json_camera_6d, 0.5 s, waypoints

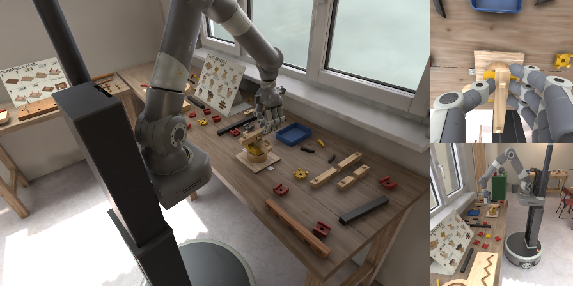R 223 -73 1089, 6 87 49, 53 39 -75, 18, tips 0 -21 175, 30 21 178, 0 21 177, -30 21 178. Base. Camera 754, -11 -81 -58
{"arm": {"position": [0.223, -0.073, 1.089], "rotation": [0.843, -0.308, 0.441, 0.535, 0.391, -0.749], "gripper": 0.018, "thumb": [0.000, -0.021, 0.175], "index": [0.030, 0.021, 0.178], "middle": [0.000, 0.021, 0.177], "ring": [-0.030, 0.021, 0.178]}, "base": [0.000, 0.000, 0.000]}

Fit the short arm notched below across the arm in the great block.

{"arm": {"position": [0.224, -0.062, 1.096], "rotation": [0.843, -0.306, 0.442, 0.535, 0.392, -0.749], "gripper": 0.004, "thumb": [0.000, -0.001, 0.166], "index": [0.030, 0.008, 0.173], "middle": [0.000, 0.010, 0.173], "ring": [-0.030, 0.009, 0.174]}, "base": [0.000, 0.000, 0.000]}
